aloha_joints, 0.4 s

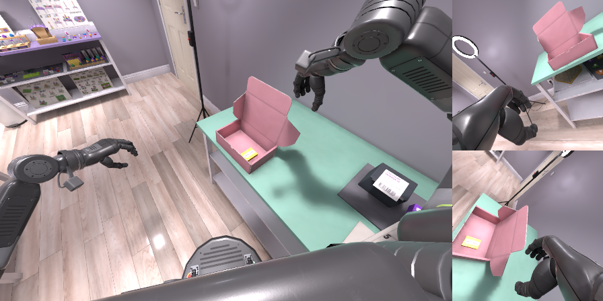R joints 101 66 -69 122 72 -99 40, 421 -312 1141, -1 -26 -97, 100 8 -3, 60, tips 15 9 124, 21 84 126, 4 84 126, -12 85 122, -28 87 109. L joints 10 52 -2 111 80 -57 -27, 459 283 931, 25 -23 -94, -70 63 -34, 34, tips 15 -22 124, 21 -71 125, 4 -72 125, -12 -72 121, -28 -74 110. Torso joints 307. Base. Head -10 50. Camera 81 -13 1391, 61 -11 -79, -17 -98 1
[0.173, 0.905, -0.027, 1.936, 1.395, -0.994, -0.472, 0.36, 0.015, -0.022, 0.124, 0.021, -0.071, 0.125, 0.004, -0.072, 0.125, -0.012, -0.072, 0.121, -0.028, -0.074, 0.110, 1.758, 1.157, -1.210, 2.130, 1.263, -1.723, 0.703, 0.62, 0.015, 0.009, 0.124, 0.021, 0.084, 0.126, 0.004, 0.084, 0.126, -0.012, 0.085, 0.122, -0.028, 0.087, 0.109, 0.307, 0.000, 0.000, 0.000, -0.174, 0.874]

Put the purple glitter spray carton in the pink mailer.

[0.174, 0.906, -0.028, 1.936, 1.394, -0.994, -0.471, 0.36, 0.015, -0.022, 0.124, 0.021, -0.071, 0.125, 0.004, -0.071, 0.125, -0.012, -0.072, 0.122, -0.028, -0.074, 0.110, 1.662, 1.390, -1.237, 2.194, 1.139, -1.725, 0.754, 0.62, 0.015, 0.009, 0.124, 0.021, 0.084, 0.126, 0.004, 0.084, 0.126, -0.012, 0.085, 0.122, -0.028, 0.087, 0.109, 0.307, 0.000, 0.000, 0.000, -0.173, 0.873]
